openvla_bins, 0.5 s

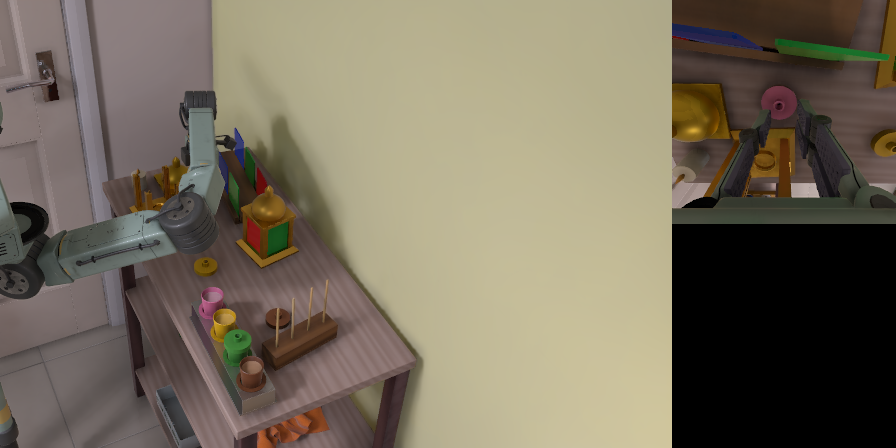R -325 -78 1955, -8 77 64, 50 59 -64, 31. Base. Camera 1288, 8 -76 -64

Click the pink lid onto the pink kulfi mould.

126 128 135 128 128 128 66 128 128 128
